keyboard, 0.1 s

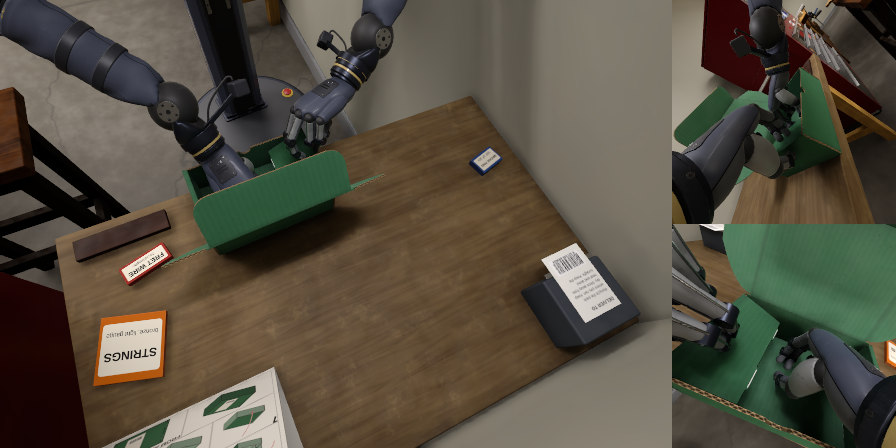R -104 614 321, 35 93 13, 45 -5 -89, 11, tips 16 36 122, 23 64 125, 6 59 121, -10 41 65, -22 39 58. L -26 559 390, -9 87 -49, 77 37 52, 24, tips 17 -29 122, 23 -69 124, 6 -67 122, -10 -40 61, -21 -39 55. Base. Camera 631, 4 92 39, 100 -5 0

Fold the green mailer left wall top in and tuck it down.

R> z8 L> d2 f2 s1 i2 e2 l2 z10 thumb -1 9 2 index 0 -3 1 middle 0 -4 1
